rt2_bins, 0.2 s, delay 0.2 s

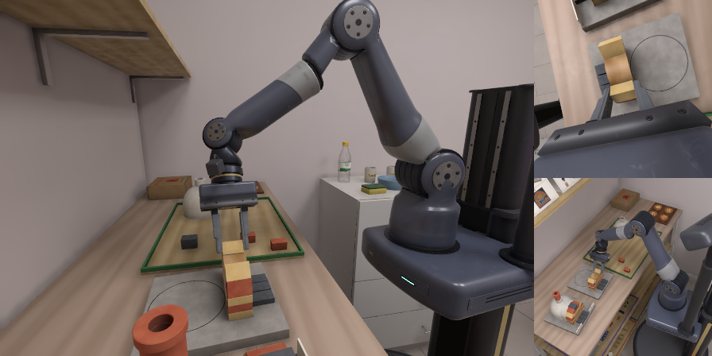R 531 7 99, 2 44 -90, 100 -4 0, 39. Base. Camera 592 465 335, -27 -94 -22, -96 28 -1

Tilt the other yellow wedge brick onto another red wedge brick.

0 128 128 128 128 127 128 178 128 128 128
